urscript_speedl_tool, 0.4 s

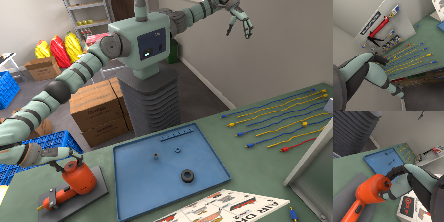R -364 454 298, 0 100 0, 89 0 46, 36, tips 12 14 105, 20 63 106, 6 62 106. L 309 247 813, 0 100 0, -68 0 74, 81, tips 13 10 103, 18 -89 104, 3 -90 105. Base. Camera 609, -6 64 77, 100 10 0

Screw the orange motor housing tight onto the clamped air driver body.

speedl(in_tool([0.001, 0.001, 0.002, 0.01, 0.01, 1.22]), a=5) # right
rq_move(196) # right
set_thumb([0.003, 0.027, -0.007]) # right
set_index([-0.001, -0.011, -0.004]) # right
set_middle([-0.002, -0.009, -0.007]) # right
speedl(in_tool([-0.001, 0.000, 0.000, 0.00, 0.00, 0.00]), a=5) # left
rq_move(0) # left
set_thumb([0.000, 0.000, 0.000]) # left
set_index([0.000, 0.000, 0.000]) # left
set_middle([0.000, 0.000, 0.000]) # left
set_base([0.000, 0.000, 0.000])
